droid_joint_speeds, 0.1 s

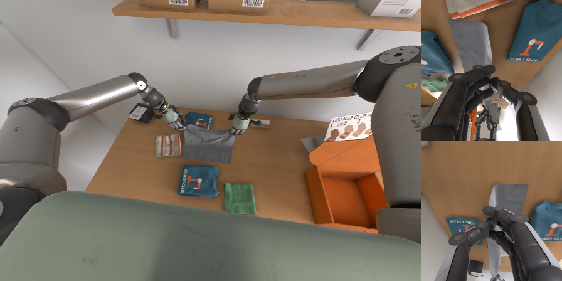R joints 99 15 -126 86 -47 7 -18, 591 -59 1018, 11 14 -98, -99 -1 -11, 0, tips 0 -3 143, 23 -5 144, 0 10 150, -23 -5 144. L joints 71 49 -85 83 -60 8 -60, 596 222 1017, 11 -44 -89, 99 0 12, 0, tips 0 6 143, 23 -3 145, 0 -11 147, -23 -2 144. Torso joints 919. Base. Head 7 57. Camera 126 11 1632, 53 7 -84, 13 -99 0

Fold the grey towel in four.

[-0.17, -0.14, -0.06, -0.39, 0.09, 0.09, -0.16, 1.00, 0.000, 0.000, 0.000, 0.000, 0.000, 0.000, 0.000, 0.000, 0.000, 0.000, 0.000, 0.000, -0.03, -0.24, -0.07, -0.44, 0.07, 0.08, -0.19, 1.00, 0.000, 0.000, 0.000, 0.000, 0.000, 0.000, 0.000, 0.000, 0.000, 0.000, 0.000, 0.000, 0.002, 0.000, 0.000, 0.00, 0.00, 0.00]
